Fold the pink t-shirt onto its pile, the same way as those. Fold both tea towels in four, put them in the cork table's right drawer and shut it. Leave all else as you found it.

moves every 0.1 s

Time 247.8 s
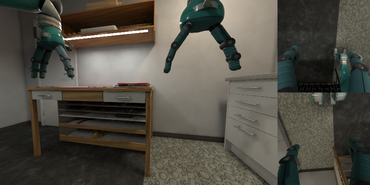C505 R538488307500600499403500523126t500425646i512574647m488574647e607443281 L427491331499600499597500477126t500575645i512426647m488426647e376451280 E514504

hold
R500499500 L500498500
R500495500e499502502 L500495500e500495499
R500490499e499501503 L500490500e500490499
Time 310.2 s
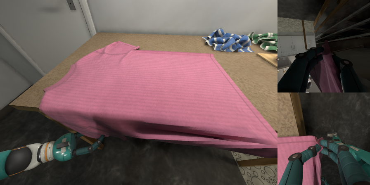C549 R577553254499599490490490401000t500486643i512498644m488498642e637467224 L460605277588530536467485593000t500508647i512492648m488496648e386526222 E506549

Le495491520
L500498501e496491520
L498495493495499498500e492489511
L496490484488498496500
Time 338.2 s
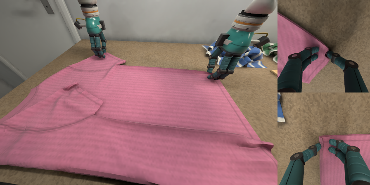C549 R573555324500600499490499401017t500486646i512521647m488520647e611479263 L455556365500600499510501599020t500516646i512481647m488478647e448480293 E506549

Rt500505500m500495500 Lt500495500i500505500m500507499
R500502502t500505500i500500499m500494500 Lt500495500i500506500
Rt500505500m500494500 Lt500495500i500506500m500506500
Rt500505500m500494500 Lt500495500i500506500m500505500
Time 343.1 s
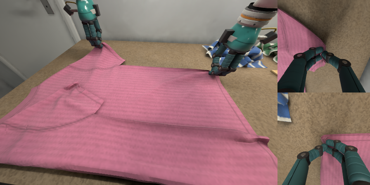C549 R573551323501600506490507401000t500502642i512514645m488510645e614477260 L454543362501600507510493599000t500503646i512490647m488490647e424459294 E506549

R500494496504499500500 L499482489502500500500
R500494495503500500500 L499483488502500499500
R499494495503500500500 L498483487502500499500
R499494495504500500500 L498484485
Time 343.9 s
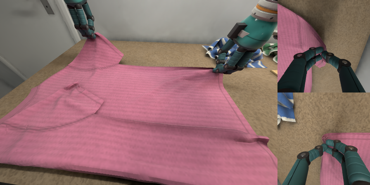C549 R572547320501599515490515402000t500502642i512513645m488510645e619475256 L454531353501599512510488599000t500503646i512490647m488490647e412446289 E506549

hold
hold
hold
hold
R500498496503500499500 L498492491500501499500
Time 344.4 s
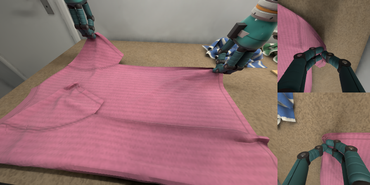C549 R572547320502599515490515402000t500502642i512513645m488510645e619474256 L454531353502599512510488599000t500503646i512490647m488490647e412446289 E506549

R499495493506500499500 L497484482
R499493491506500499500 L497481478501500498500
R500494490506500499500 L497485476501500498500
R499496491506500499500 L497487476
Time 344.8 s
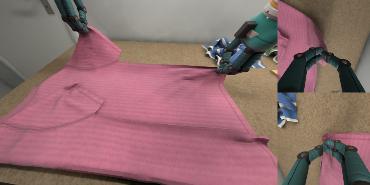C549 R572544316503597525491525404000t500502642i512513645m488510645e622473252 L452523343504599514510486598000t500503646i512490647m488490647e404440284 E506549

R499497491506500500500 L497489476500500498500
R499497490506500500500 L497491475500500497500
R499498489506500499500 L496492474501501496500
R499499488506500499500 L496493473501501495500e479491481
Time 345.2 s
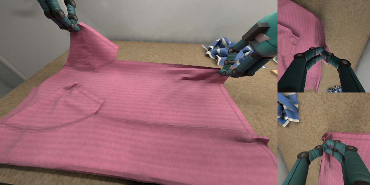C549 R571543312504594534491534406000t500502642i512513645m488510645e626472247 L451519332509598515510484598000t500503646i512490647m488490647e395435277 E506549

R499500488506500499500 L496495473501500494500
R499499489506500499500 L497496473501500495500
R499500489506500500500 L497498472501500495500
R499501490506500500500 L496500472501501494500
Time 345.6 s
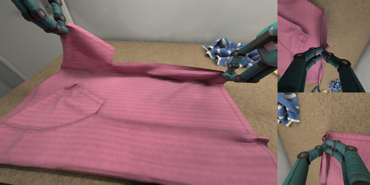C549 R571543307505590543491543410000t500502642i512513645m488510645e628473243 L450518319517597517509481598000t500503646i512491647m488490647e386433268 E506549

R499501490506500499500 L496503473501501494500
R499502490506500499500 L496506474500500493500
R499503490507500500500 L496508474500500493500
R499504491507500500500 L496511473500501493500
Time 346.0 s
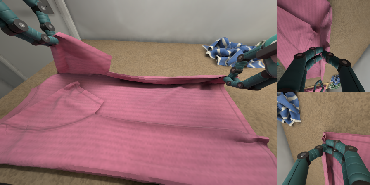C549 R571544303505586551491552415000t500502642i512513645m488510645e630474238 L449520308527594518507479597000t500503646i512491647m488490647e377435259 E506549

R499504491506500499500 L496513473501501493500
R499505491506500499500 L496515475501501493500
R499505492506500499500 L496515476501501493500
R499505492505500499500 L496515477501500494500
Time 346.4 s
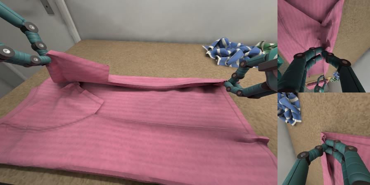C549 R570546299507580559492559420000t500502642i512513645m488510645e631478235 L447526296537591520506477597000t500503646i512491647m488490647e371439249 E506549

R499504493504500500500 L497515479502500496500
R499504493504500500500 L497517480503500497500
R500505494503500500500 L497518480503500497500
R499505495503500499500 L498520481503500497500
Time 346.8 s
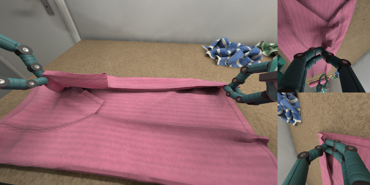C549 R570547297507577563492564423000t500502642i512513645m488510645e632481233 L446534288542588524505472596000t500503646i512491647m488490647e367442243 E506549

R499505494503500499500 L498521482503500497500
R499505494503500500500 L498523482503500497500e497507498
R500505495503500500500 L498524483503499497500
R500506496 L498525484503500497500
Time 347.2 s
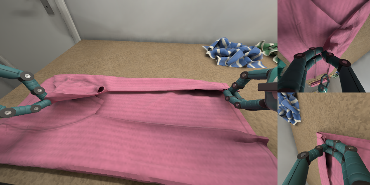C549 R570550294507574567493567426000t500502642i512513645m488510645e632484230 L445544280546584528502468595000t500503646i512491647m488490647e366446242 E506549

R500506496502500500500 L498525486503500497500
R500503498 L499515492
hold
L500500500501500500500
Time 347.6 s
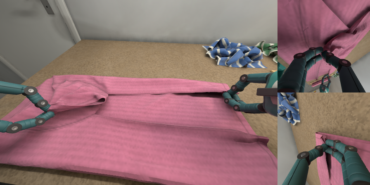C549 R570551294507573568493568427000t500502642i512513645m488510645e632485229 L445549277548583530501465594000t500503646i512491647m488490647e365451242 E506549

R500501500
hold
hold
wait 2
R500500498 L500501497499500499500
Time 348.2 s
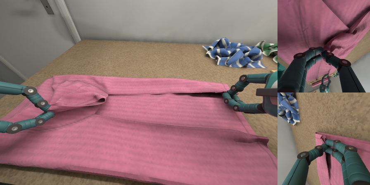C549 R570551294507573568493568427000t500502642i512513645m488510645e632485229 L445549277548583530501465594000t500503646i512491647m488490647e364451241 E506549

R500501496499500500500 L499501494498501498500
R499502495 L499501493
R499501495499500500500 L499501493499501498500e497502492
R499501495 L499502492498501498500
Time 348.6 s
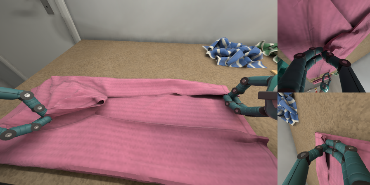C549 R569551291507574567493567426000t500502642i512513645m488510645e632485229 L445550273551582527502467595000t500503646i512491647m488490647e364451239 E506549

R500501496499500500500 L499502493498500498500
R500501497 L500501496
hold
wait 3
E504500
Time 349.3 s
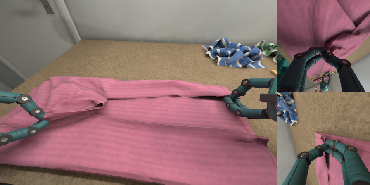C549 R569552290507575566493566426000t500502642i512513645m488510645e632485228 L445550272552581526501469595000t500503646i512491647m488490647e363451238 E506549

E524500
E555500
E583500
E596500
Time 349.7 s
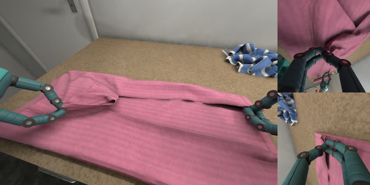C549 R579552277519575564479566428000t500502642i512513645m488510645e630485204 L453550282556581516519469593000t500503646i512491647m488490647e367451264 E516549

E586500
E558500
hold
hold
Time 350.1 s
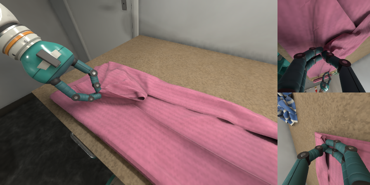C549 R590552252537575555459566438000t500502642i512513645m488510645e616485167 L471550294558581499545469583000t500503646i512491647m488490647e383451302 E534549

hold
hold
hold
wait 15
R499500500499500501500t500508495i500494498m500489496 L499500499499501500500t500485491i500513494m500513494
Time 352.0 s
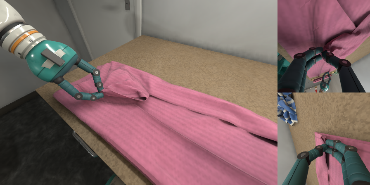C549 R590552250538575555458566438000t500502642i512513645m488510645e616485166 L472550294558581498546469583000t500503646i512491647m488490647e384451303 E534549

R499500500498499501500t500497499i500499499m500497498 Lt500497496i500504497m500504497
R499500499498499501500t500481502i500507501m500508500 L499500499499500500500t500514499i500492499m500492499
R499500498498500501500t500474503i500511502m500514501 L498500499499500500500t500521500i500485500m500486500e497501497
R499500499499500501500t500477503 L498500499499501500500t500523501i500484501m500484501e497501497
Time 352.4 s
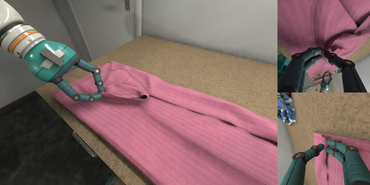C549 R590552250536577553457564436012t500488644i512518645m488515645e616484166 L471550293558581497547470583010t500513644i512486646m488485646e384451303 E534549

R500500499499500502500 L498500499499501500500t500513501i500490501m500490501
R500501499 L499501499t500504500m500496500
hold
hold
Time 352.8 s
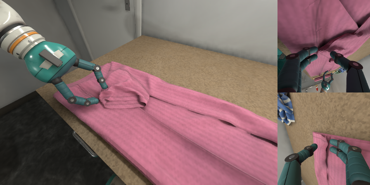C549 R589552250535578552456563436032t500475645i512524647m488523646e616484166 L471551293558581495548471583032t500525645i512476646m488476646e383451302 E534549

hold
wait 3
R494499492494500503500 L495499494496501502500
R489498484489501507500 L490497489492502503500
R490497485488501508500 L491495491491503503500
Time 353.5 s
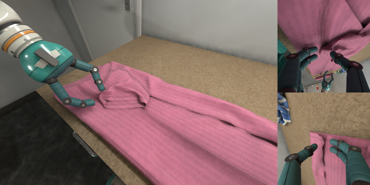C549 R587552246531584545453555431032t500475645i512524647m488524646e617481167 L469550290556582490550477584032t500525645i512476646m488476646e383449302 E534549

R492497489488500508500 L493495495491503504500
R494494493489500507500 L496493499493502505500
R496491496491500506500 L497491501495502505500
R497488498492500505500 L496488503495502506500
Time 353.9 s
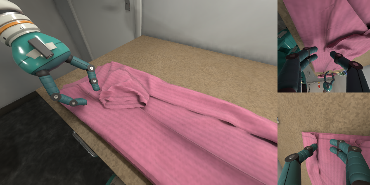C549 R584549242522592531448538424032t500475645i512524647m488524646e618476169 L466547289550584479553489584032t500525645i512476646m488476646e384445301 E534549

R497485500492500505500 L495485505495502506500
R496481501492500506500 L495482506496502506500
R495478502492500506500 L494480507496502506500
R495475503492500506500 L493478509495502506500
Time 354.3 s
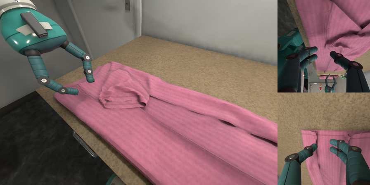C549 R582541242514597520445524420032t500475645i512524647m488524646e619470173 L463539292541587472557499582032t500525645i512476646m488476646e382442298 E534549

R494473504492500506500 L492476510495501506500
R496481503494500504500 L495483507497501504500
hold
R500500500 L500500500
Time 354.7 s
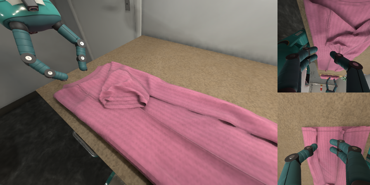C549 R580534243508599512444514418032t500475645i512524647m488524646e619465177 L461532295536588467558507581032t500525645i512476646m488476646e381440296 E534549

hold
hold
B498502497
B494507492
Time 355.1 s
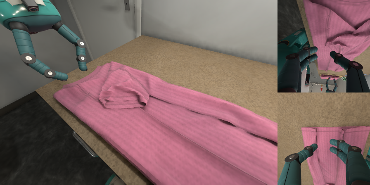C549 R580534243508599512444514418032t500475645i512524647m488524646e619465177 L461532295536588467558507581032t500525645i512476646m488476646e380440295 E534549

B490513486
B486518479
B482523473
B479528468
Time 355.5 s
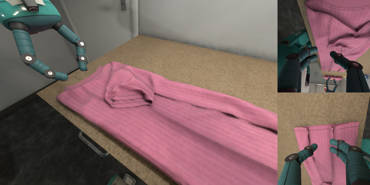C549 R580534243508599512444514418032t500475645i512524647m488524646e619465177 L461533295536588467558507581032t500525645i512476646m488476646e380440296 E534549

B476531465
B474534462
B473535459
B473536458
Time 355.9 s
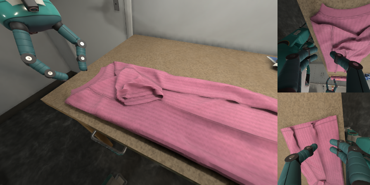C549 R580534243508599512444514418032t500475645i512524647m488524646e622465179 L461533295536588468558507581032t500525645i512476646m488476646e382440294 E534549

B473536459
B474535460
L500500500 B475533462
B477530465
